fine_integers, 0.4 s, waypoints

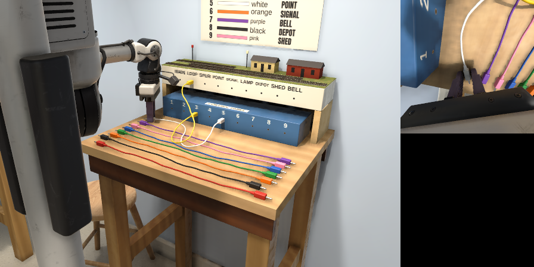R 763 283 13, -1 1 -100, -87 -49 0, 20. Base. Camera -59 -447 407, 77 50 -38, 55 -84 1
76278,28253,1331,-27121,15792,126,1981,0,0,0

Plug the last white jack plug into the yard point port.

76283,28253,1318,-27118,15792,120,0,-3,2,0
